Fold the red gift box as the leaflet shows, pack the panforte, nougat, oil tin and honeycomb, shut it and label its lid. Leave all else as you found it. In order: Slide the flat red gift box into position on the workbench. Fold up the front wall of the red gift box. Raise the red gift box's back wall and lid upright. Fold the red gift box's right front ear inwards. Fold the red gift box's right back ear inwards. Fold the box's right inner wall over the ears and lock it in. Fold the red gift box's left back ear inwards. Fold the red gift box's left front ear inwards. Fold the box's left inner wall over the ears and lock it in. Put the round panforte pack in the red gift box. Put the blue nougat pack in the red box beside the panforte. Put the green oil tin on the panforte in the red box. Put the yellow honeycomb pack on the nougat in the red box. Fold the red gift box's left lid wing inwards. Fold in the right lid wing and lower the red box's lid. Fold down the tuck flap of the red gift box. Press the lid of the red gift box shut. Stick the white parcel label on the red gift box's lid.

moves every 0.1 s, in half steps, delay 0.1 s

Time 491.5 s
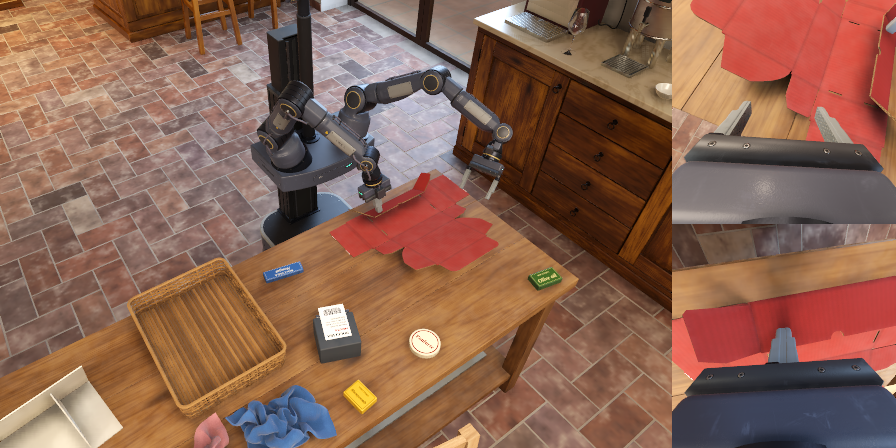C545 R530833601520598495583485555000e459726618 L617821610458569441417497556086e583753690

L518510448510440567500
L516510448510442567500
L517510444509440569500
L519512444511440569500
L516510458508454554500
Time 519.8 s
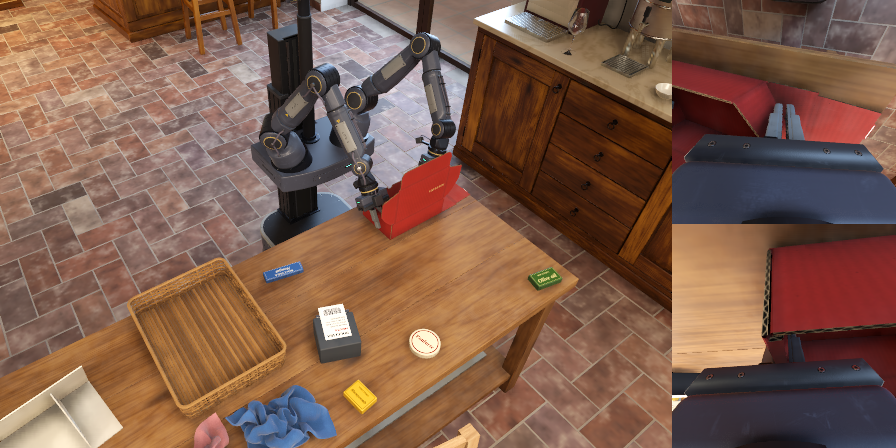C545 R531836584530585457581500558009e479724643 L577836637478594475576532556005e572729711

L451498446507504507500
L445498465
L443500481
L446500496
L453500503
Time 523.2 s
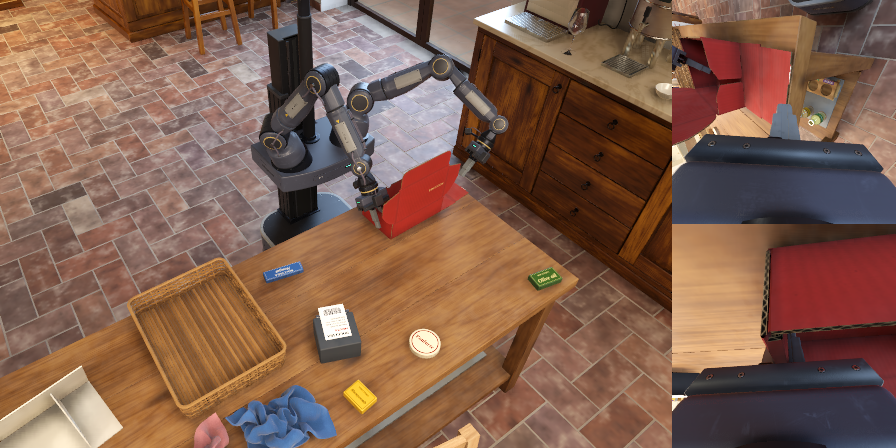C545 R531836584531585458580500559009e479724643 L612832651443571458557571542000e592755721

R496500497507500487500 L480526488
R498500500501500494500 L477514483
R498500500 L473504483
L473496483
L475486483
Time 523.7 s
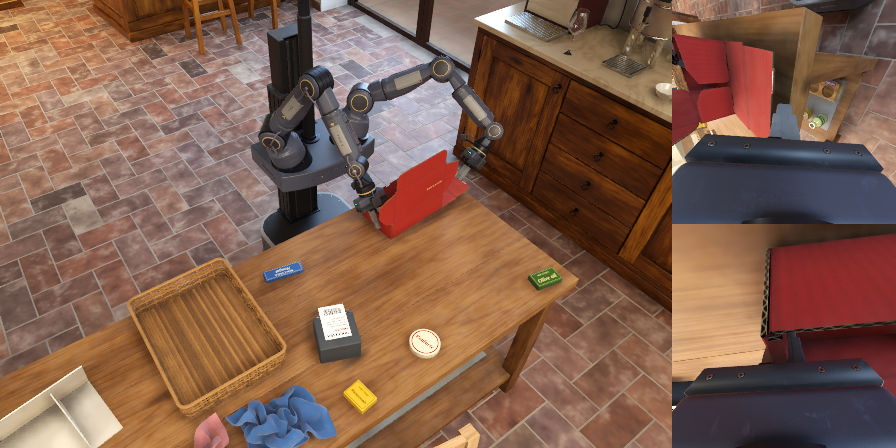C545 R531836584536585462580492559009e474723637 L607838648443570458557571542000e593756720

L475478483
R500500500496500501500 L471470480
R504500503493500505500 L464466475500500500512
R506500503493498505500 L457466470501500496500
R506500503495498503500 L453466467501498492536
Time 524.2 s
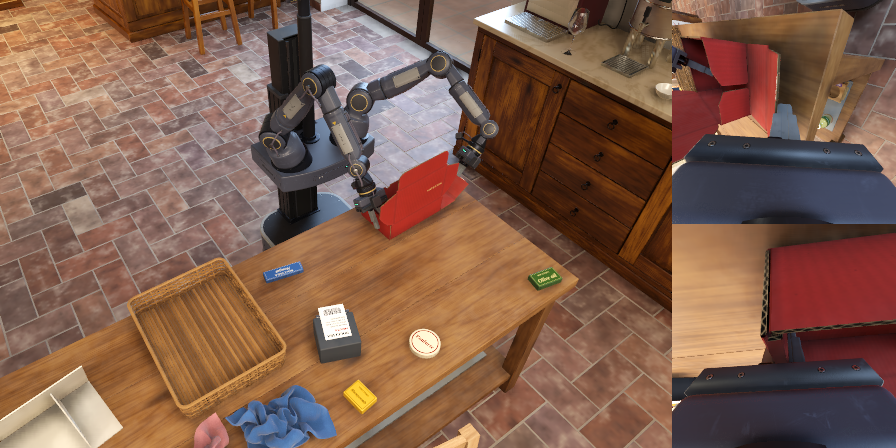C545 R530836584532585459581497559009e477723640 L601832643443571458557571542000e590750719

L452466461500490480500
R509500508498498498500 L450470454496484467540
L464474463496478458529
L474474465492478458518
L474480465489480459500
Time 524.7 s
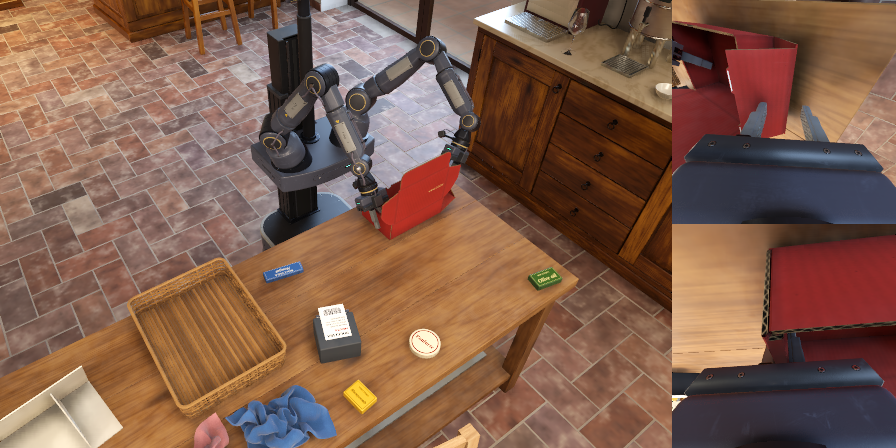C545 R531836584530585458581500559009e479724642 L591824634466581453567556549056e578734719

L469484462489482461500
L459490458488484467500
L455494457489488473500
L453500459492492480500
L456504463495496483500
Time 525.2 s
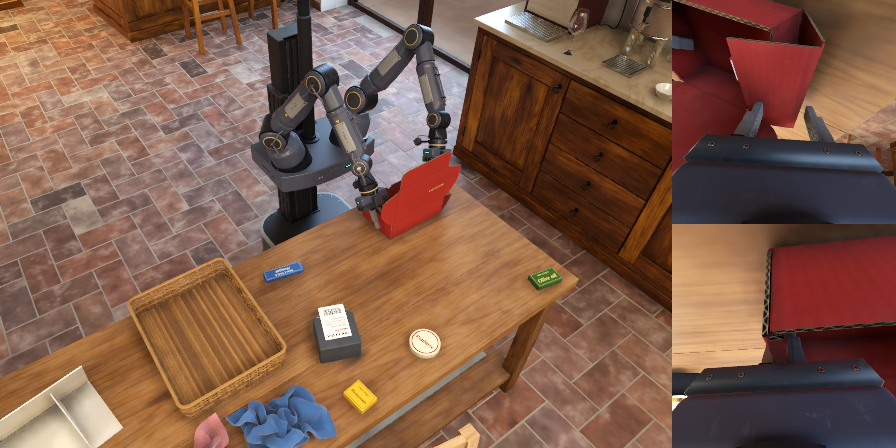C545 R531836584530586458581500559009e479724642 L582821623501581442574539555060e565722715

L462508473503498484500
L471512480509500483497
L483520491516500479500
L494526499519500473500
L496530499522500472500
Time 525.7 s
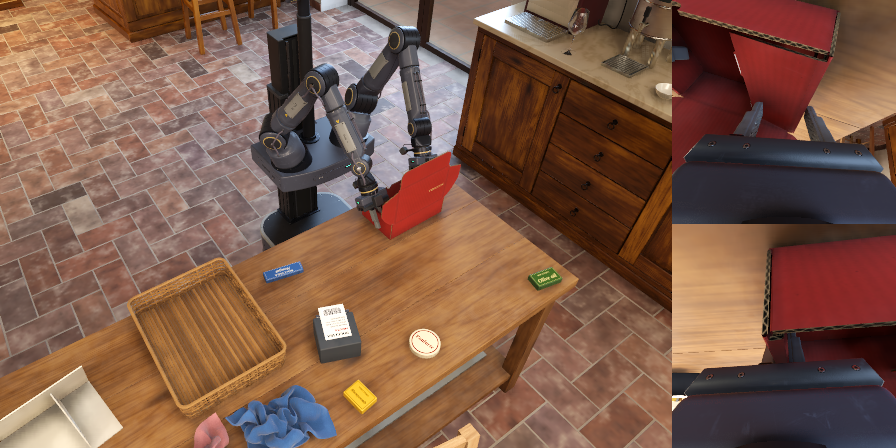C545 R531836584530586458581500559009e479724642 L574824617516582446578523558059e548717699

L498530500521500473472
R502500500 L504526503514502482500
L503530505
L503536505
L505536507
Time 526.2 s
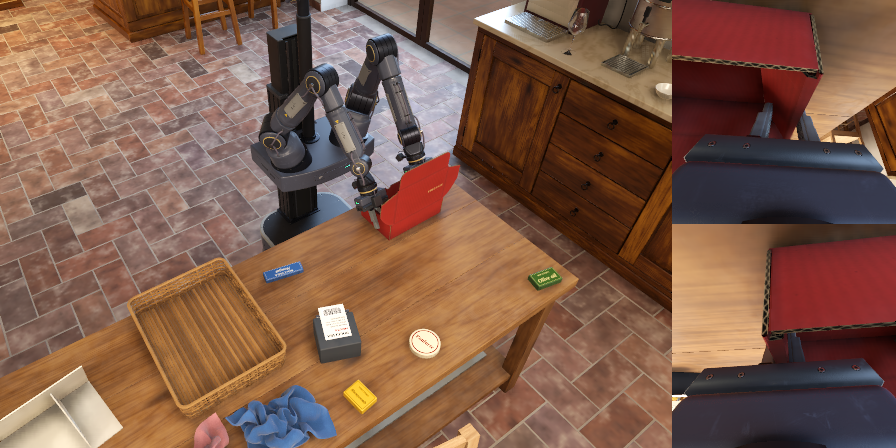C545 R530836584530586458581501559009e479724642 L576829618532584457581499559032e531718684

L501526506
L499512504502500502478
L503502505
L507498507500500500500
L507496507
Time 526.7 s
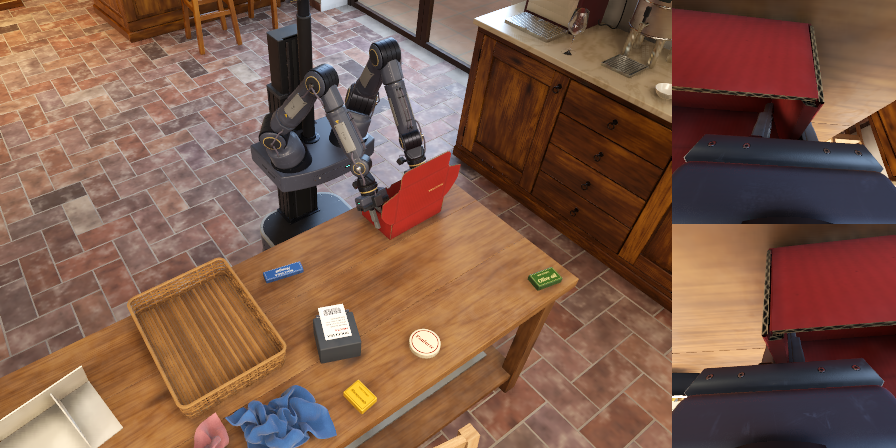C545 R531836584531586458580500559009e479724642 L577834619531585457581500559028e533720681

L509496508502500498490
L507498505503500496490
L506500503503500496490
L502500502503500496491
L500498502500500498491
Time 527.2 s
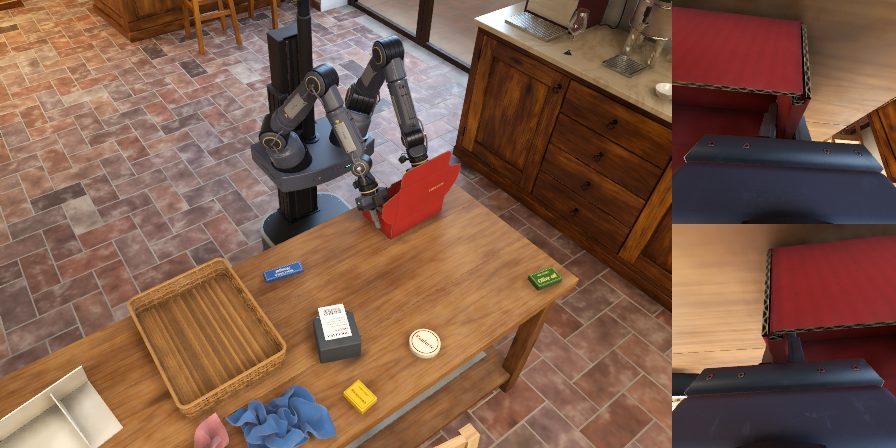C545 R531836584531585458580500560009e479724642 L578833620530585457581501559018e536719683

L498498502500500498493
L498498500502500498493
L498498500502500498493
L498500500500500498495
L496498499500500498495
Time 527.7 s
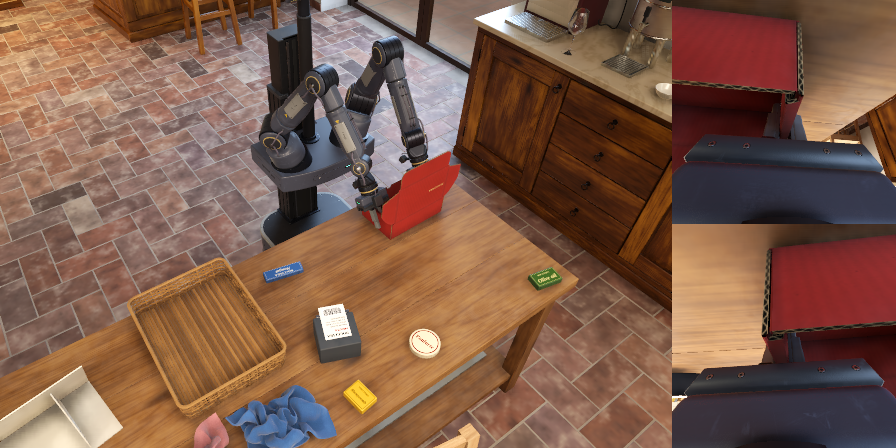C545 R531836584531585458580500559009e479724642 L579833620531585457580500559009e535719683

hold
hold
hold
L498510498
L499520496
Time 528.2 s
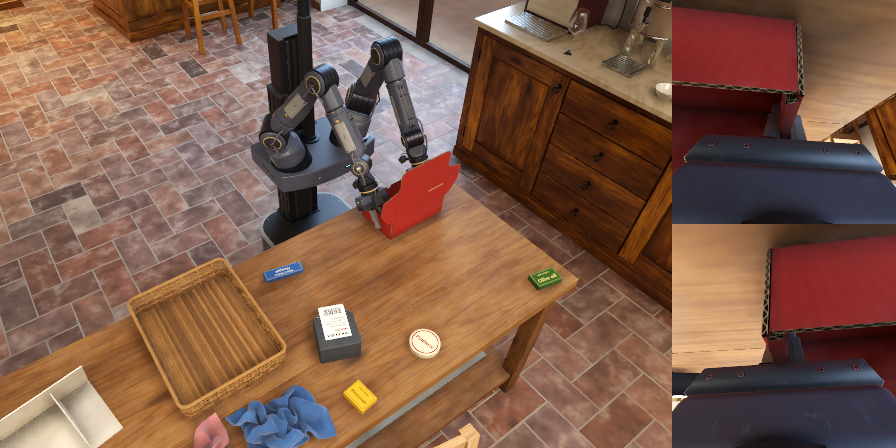C545 R531836584531585458580500559009e479724642 L579833620532585458580499559009e534719683

L501528496
L501536496
L500540498
L498540498
L498536500
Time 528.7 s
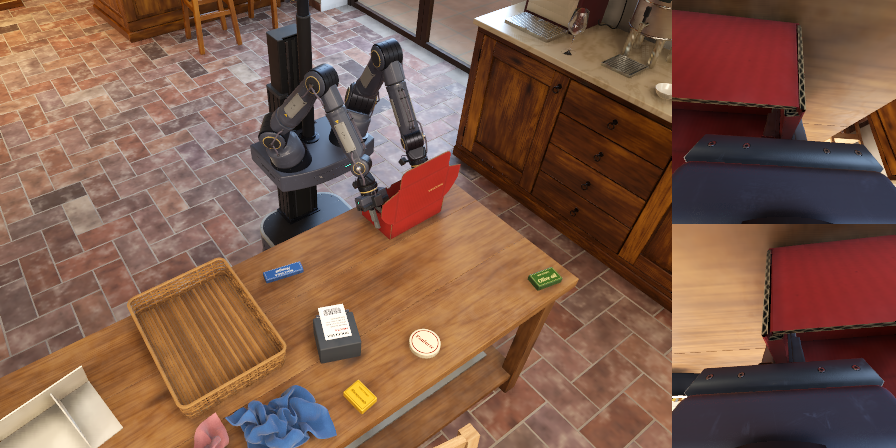C545 R531836584531585458581500559009e479724642 L579836620532585457581499559010e535721680

hold
hold
hold
hold
R502496500 L498512498
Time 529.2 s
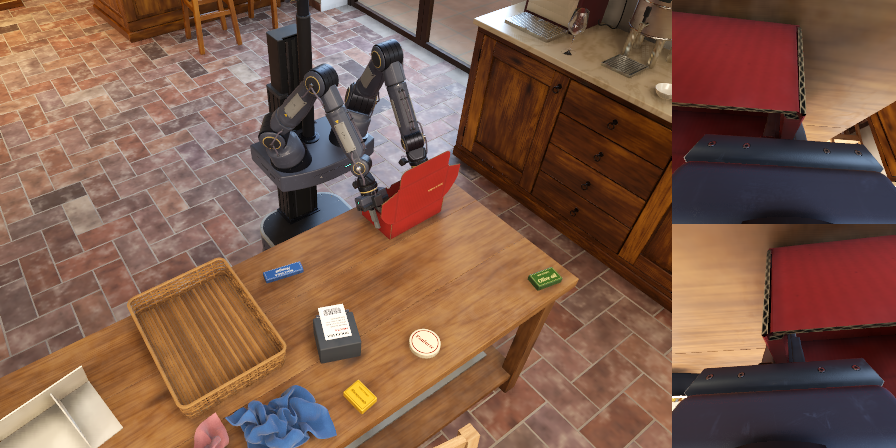C545 R531836584531586458581500559009e479724642 L579836620532585458581499559009e535721680

R502494500496500497523 L498498498498500500523
L498494498
L498494500
hold
hold
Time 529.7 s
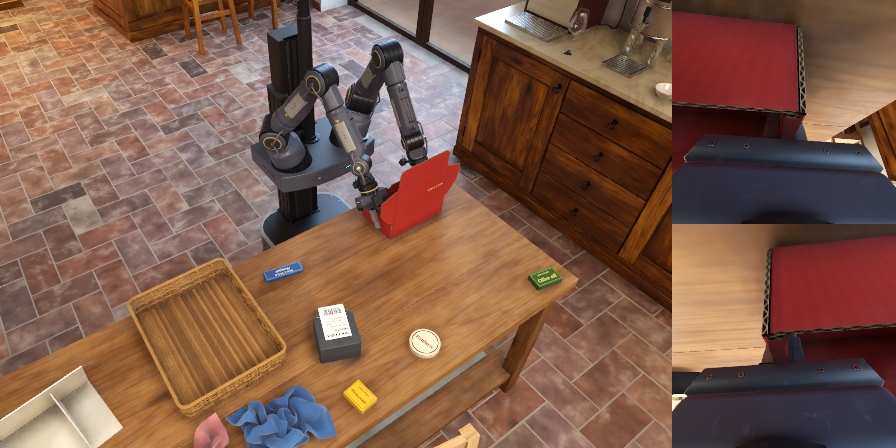C545 R531836584531585457581500559011e479724643 L579836620532584457581500559017e535721681

hold
R500500500500500500500
hold
R497494504 L497494504
R489472514502500502500 L490474512502500502500
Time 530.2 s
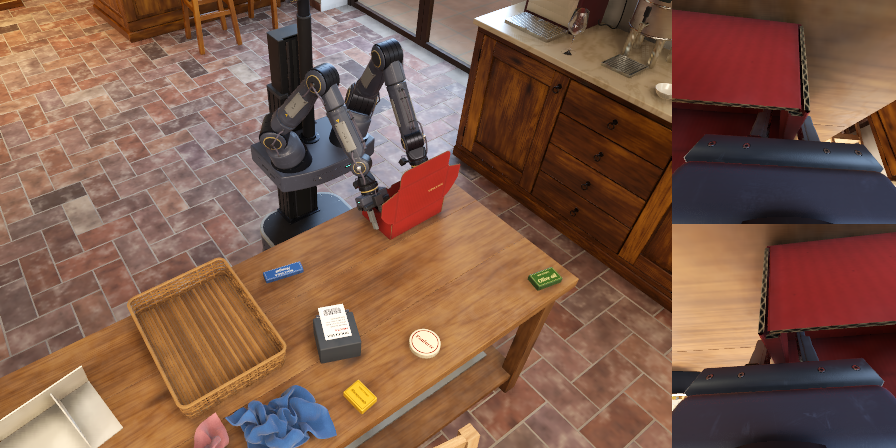C545 R531836584531585457581500559032e479724643 L579835620532585457581500559032e535721681

R479446525504500503497 L483450523505500505497
R474428530507500505500 L480434531507500505500
R468424529509498506540e407460489 L479428537509498506540
R449428523509494506540 L484432550509496506540
R426440515506488503540 L490440565507492505540
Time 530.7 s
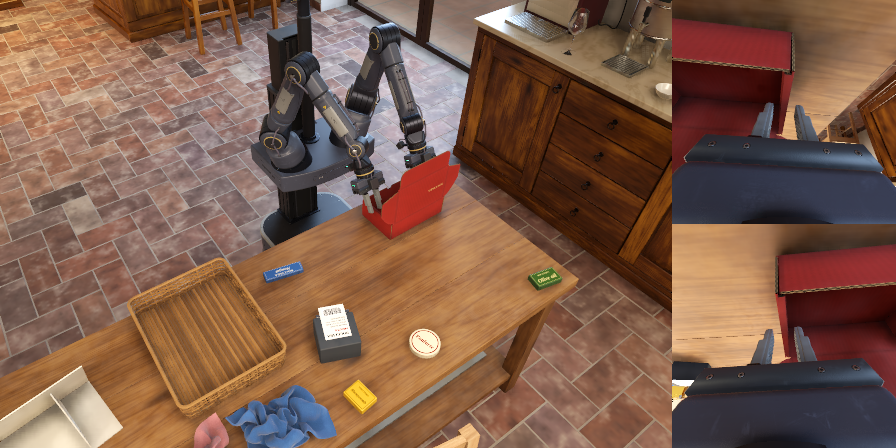C545 R525820590529588462580500560030e463715644 L575820627528588462580500560029e533713696

R409454509502482500540 L500454587506476503540e485478589
R400466504498480498538 L504468607502460502540e476482583
R398472501496480497500 L506474617500454500540e481488592
R400474500495480495500 L508474622502454500540e517502623
R416478501497482495500 L506480609502460500540e569526639
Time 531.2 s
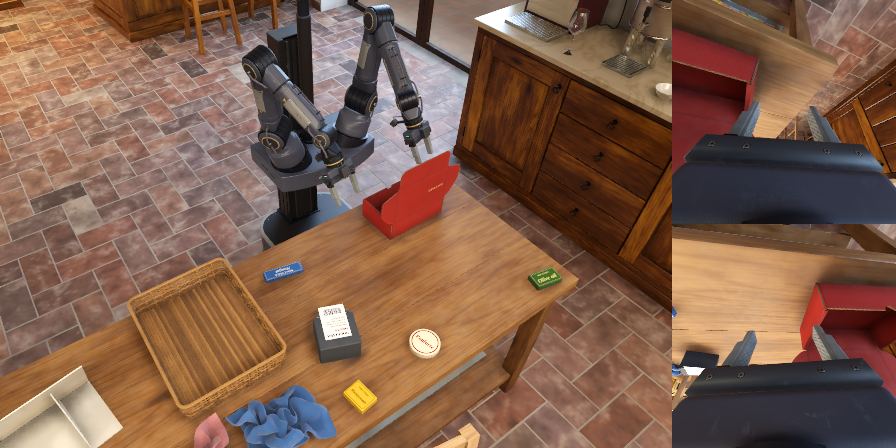C545 R500809592535588467568499573088e430709644 L575810653535590473560500580073e529707721

R429480501496484497500 L507484595502466500530e604552640
R437484500496486499500 L509484583500470500500e591562621
R423480500496484497500 L510478600500464498500
R408476501496480497500 L508474620500456498500
R428480503498484498500 L506470631500452498500
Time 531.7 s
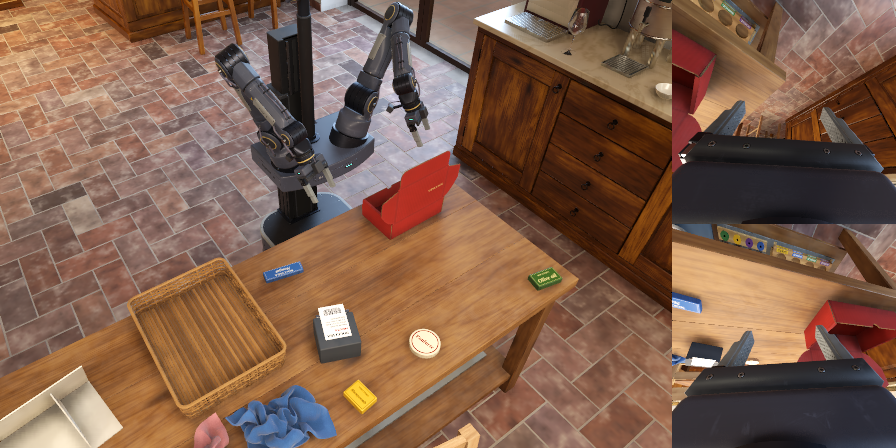C545 R479803591544585471556500583090e406712652 L577805680541590487530500595110e551721757

R471492501 L506470631500454498500e487586612
L508472632502452500500e469582602
L507474634502452500500e450576590
L505472633502452498500e434568579
L505470635502452498500e402548567
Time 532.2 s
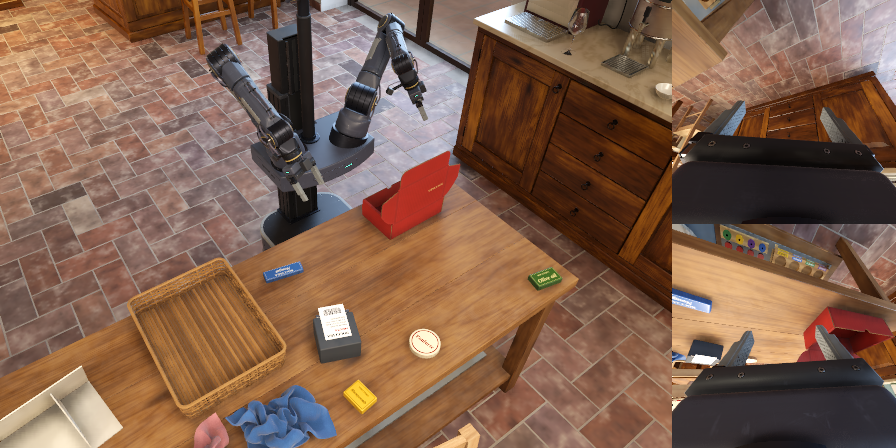C545 R472802592545585473552500585090e397715657 L579798715543590505488501599110e548746788

L503470633502452500500e365514546
R498500500 L502470633502452500500e349492523
L504470631502452498500e367490505
L504470631502452498500e380484490
L503480592500466500500e421486487
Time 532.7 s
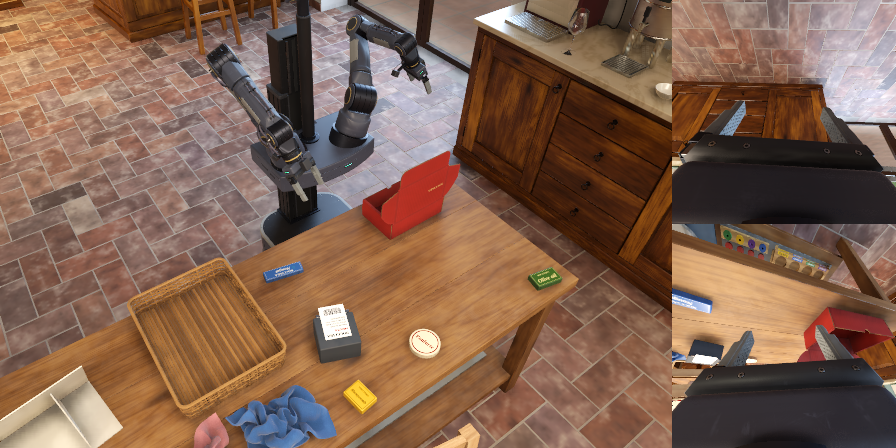C545 R472802592545585473552500585090e397715657 L580790751537590523446500584110e515752799

L501490539
L501496506502498498500
hold
hold
hold
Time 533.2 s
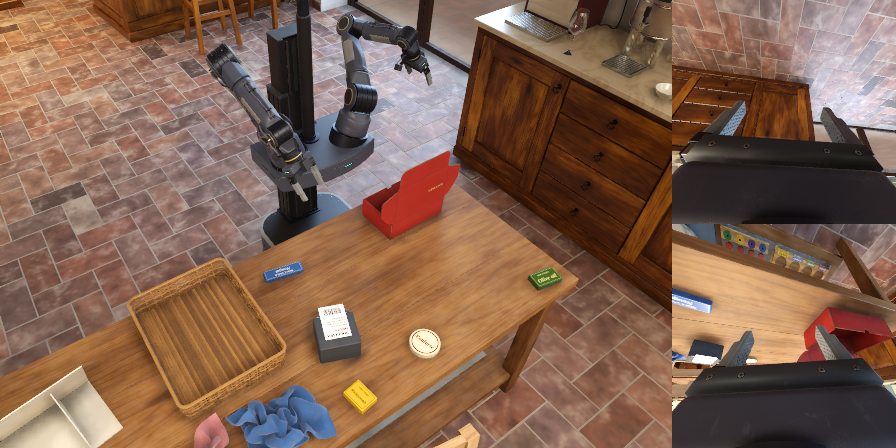C545 R472802592545585473552500585090e397715657 L580788759535590527438500578110e505750797

L502500500
R500502500 L504500499
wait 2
L500500500
hold
B500499499
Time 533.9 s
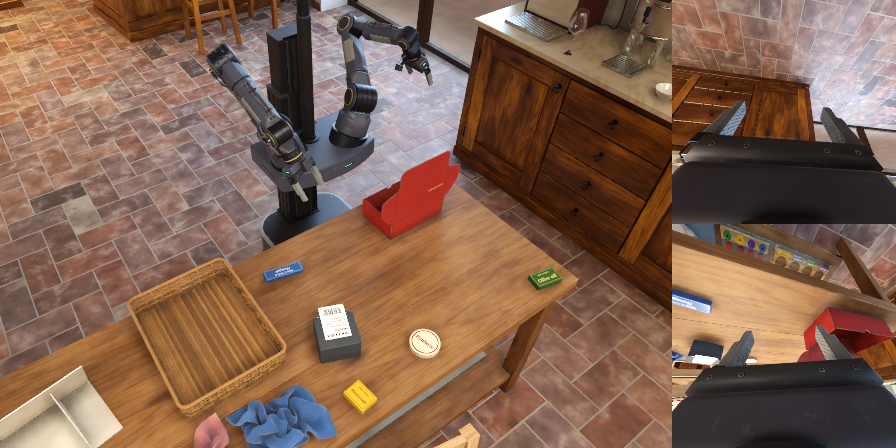C545 R472802592545585473552500585090e397715657 L581789759535590527438500578110e505750797

B502497494
B506493485
B509488475
B512482465
B515478456
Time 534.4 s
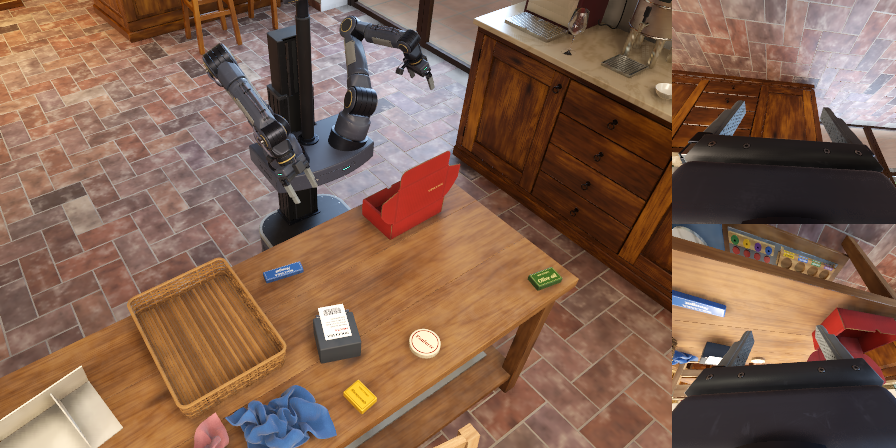C545 R464802587544585470557500582090e394715657 L582789749536590525442500582110e508750792

B517474448
B519470440
R498500498 B521467434
B523466431
B525463425
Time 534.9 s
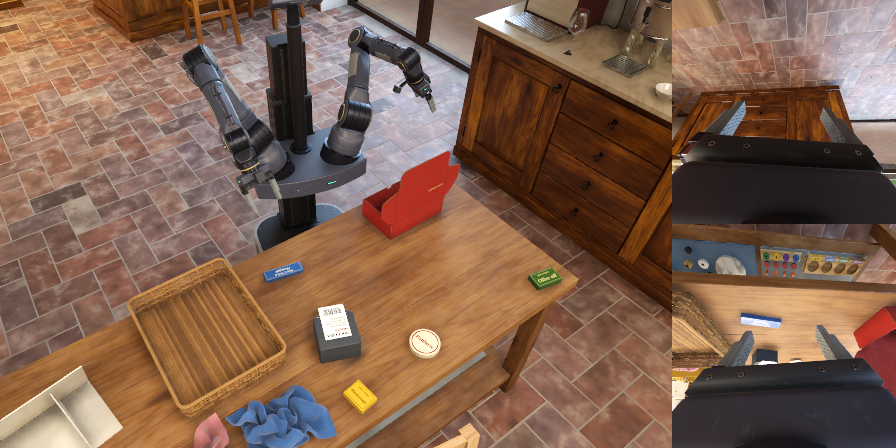C545 R430802574536585461573500568090e378715656 L580789706541590517461500592110e517750766

B525460421
B525459419
B526459418
B526459419
B525460422
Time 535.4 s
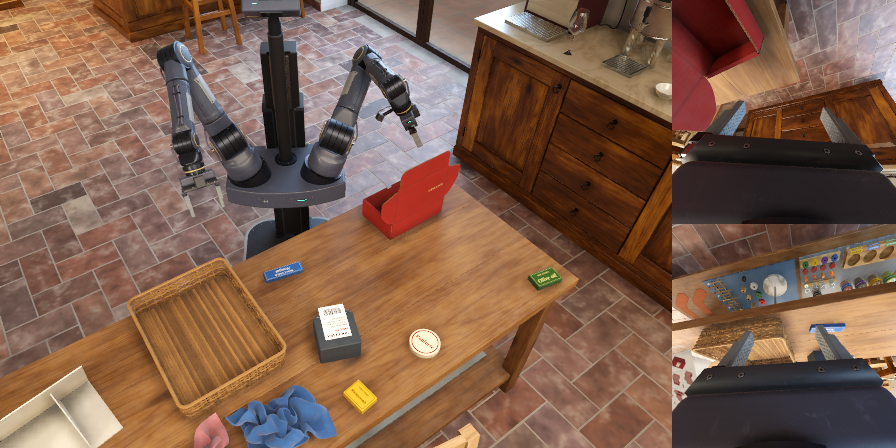C545 R380802567523585452590500543090e356715662 L563789649544590504491500600110e520750726

B524462425
B523465429
B522468434
B520470440
B517474448
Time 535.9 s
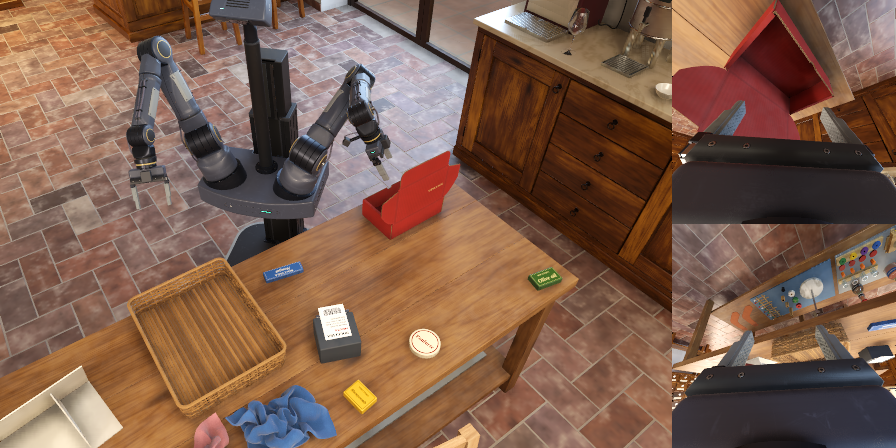C545 R336802574510585448598500518090e337715673 L533789604544590492518500598110e513750688

B515478455
B512482464
B509487474
B506492483
hold
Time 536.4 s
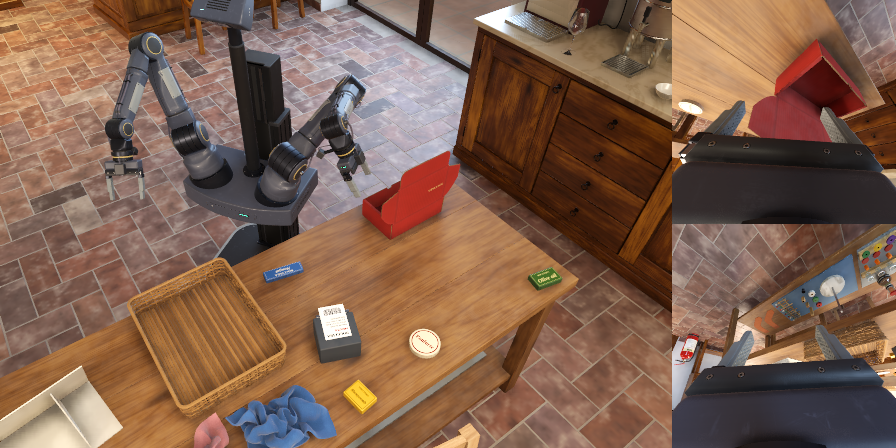C545 R313802583502585447600500504090e327715681 L513788585542590486531500595110e504750669

hold
hold
hold
hold
R486496455490498498520 L492500454498506498500
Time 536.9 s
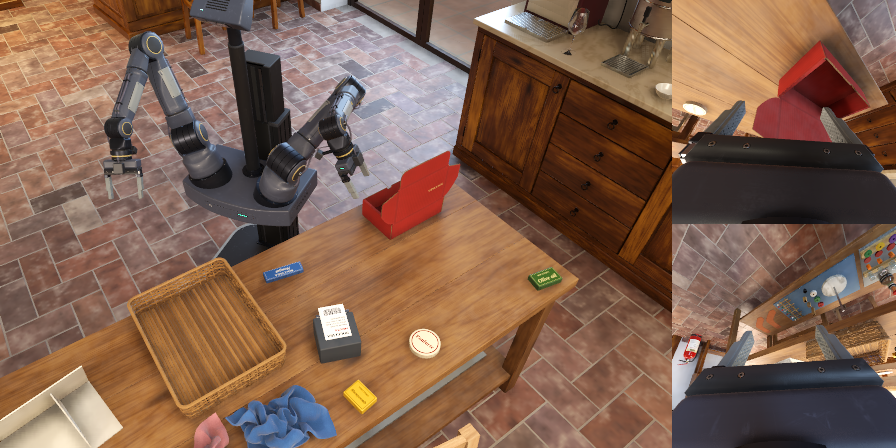C545 R313802584502585447600500503090e327715682 L513789584542590486532500595110e503750668

R472494409482498499500 L484500410498514498500e523452423
R463494391480498500500 L484500391498516498500e521448408
R463490395478498500500e504488395 L490502392498514498500e511448408
R461490395476498498500e488502404 L498508394496512497500e501450409
R458490386474498497500 L511516388496514497500e495454407
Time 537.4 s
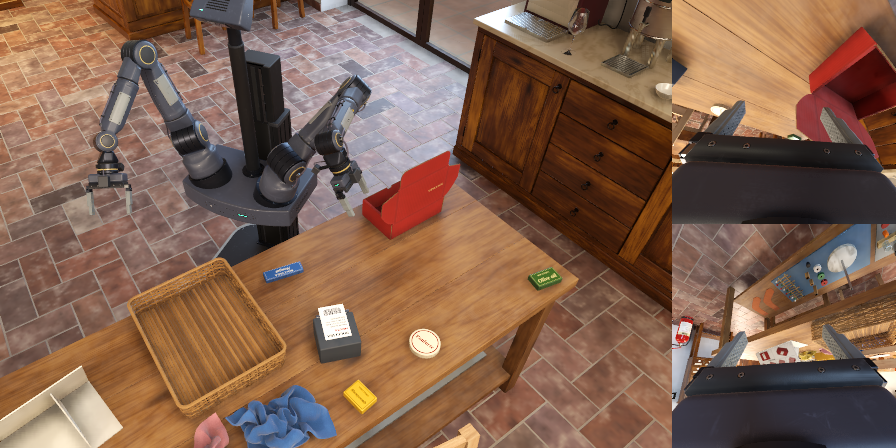C545 R305800560504575434600499505110e328711660 L510789560542589480542500591110e507739650

R458488378474498499500 L526526385497520495500e493460409
R459486380474498499500 L541534392495524495500e497474420
R459486380472496497500 L550538395495524495500e504490423
R459486382472496497500 L556540399495522495500e515508421
R457484380472498499500 L556542399495520495500e531530420
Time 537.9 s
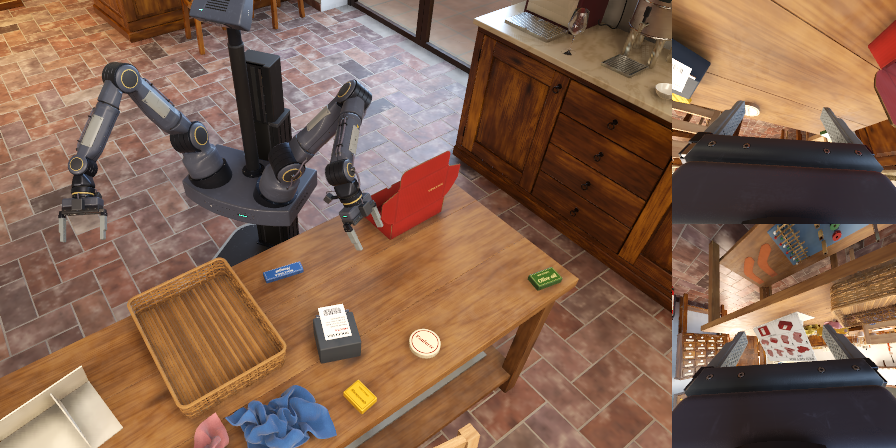C545 R294798528508558419600499508110e318717635 L519798531540587470558501581110e506730626

R459484380472498499500 L558542399494520497500
R457484380472498497500 L558544399496520497500
R457484380472498497500 L558546399497520495500
R457484380472498497500 L556546399497520495500
R458484386472498497500 L553544404496518497500
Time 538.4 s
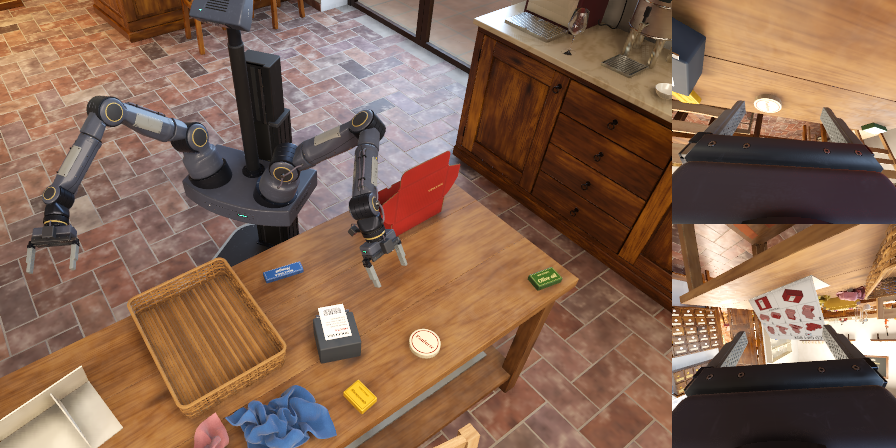C545 R283795494511537408599499511110e307735614 L535810502537584461572501569110e516744605

R463484404476498499500 L552542406496518497500
R477490447486498499500 L555544402497518495500
R492494486494500499500 L549542414497516495500
L527524454496510497500
R497494504 L508506489
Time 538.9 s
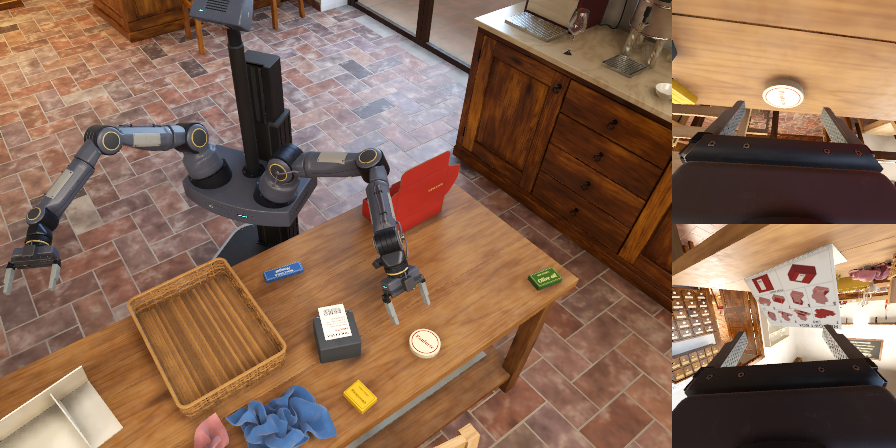C545 R278793478512525404599500512110e304753601 L548821478533582454582500558110e520766584

hold
hold
hold
hold
hold
hold
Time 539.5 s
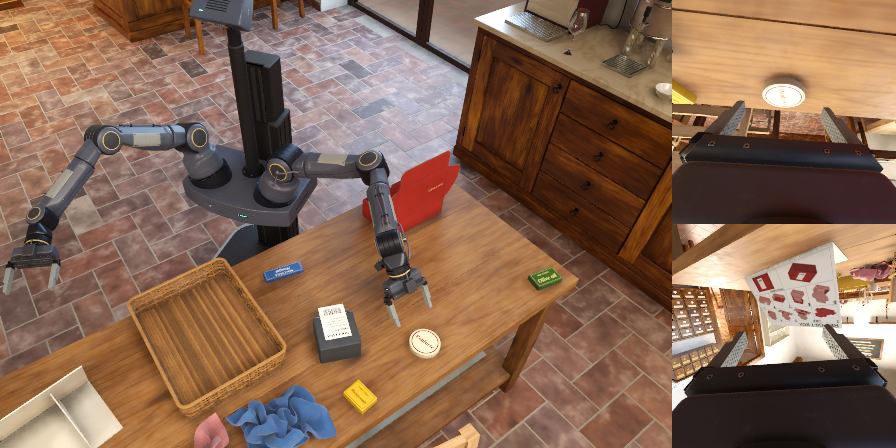C545 R278793478512524404599500512110e304752601 L548821477533582453582500557110e520767583

R499498506 L499496504
hold
hold
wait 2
L498498502e491480494
Le481460490
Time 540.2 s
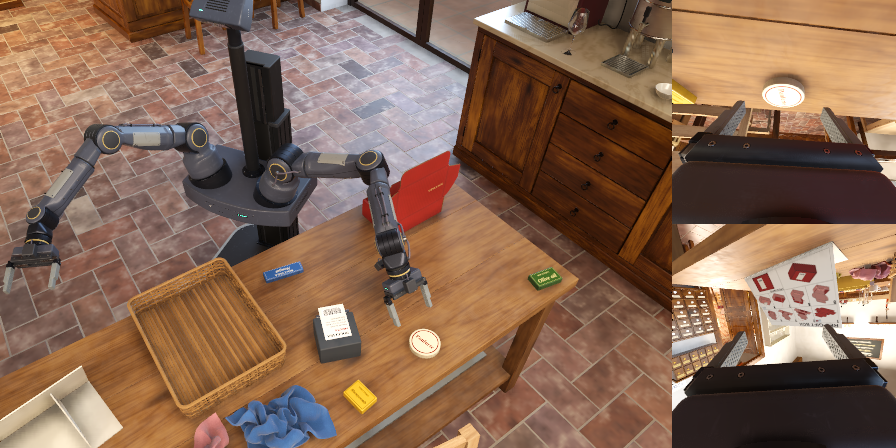C545 R277793478512524404599500512110e304752601 L548821478532582453582500557110e520767583

L498494502e476454489
Le476460487
Le474462487
Le474466485
Le472468485
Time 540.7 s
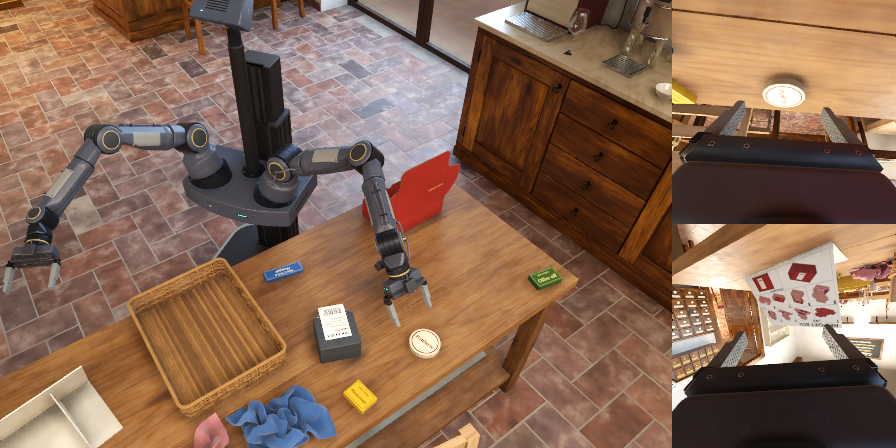C545 R277793478512524404599500512110e304752601 L548821477533582453582500557110e515756581

Le473472483
Le473474483
Le475478483
hold
hold
